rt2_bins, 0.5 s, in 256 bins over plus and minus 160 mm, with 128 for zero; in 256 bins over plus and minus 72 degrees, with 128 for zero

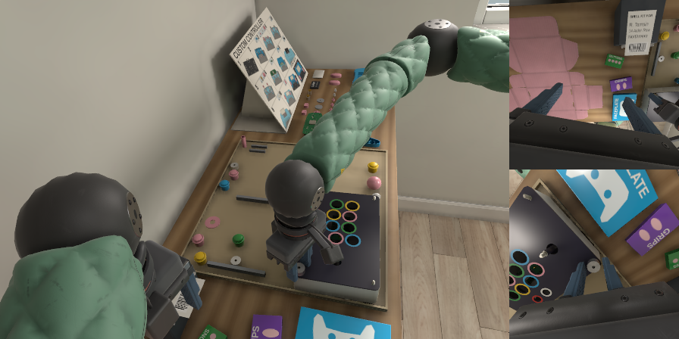R 698 129 872, 0 0 -100, 18 98 0, 31. L 742 394 1043, 0 0 -100, 0 -100 0, 110. Base. Camera 514 461 1447, 46 -61 -65, -84 -52 -11

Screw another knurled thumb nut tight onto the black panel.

0 128 128 128 128 128 232 184 128 128 128 128 128 128 0 128 128 128
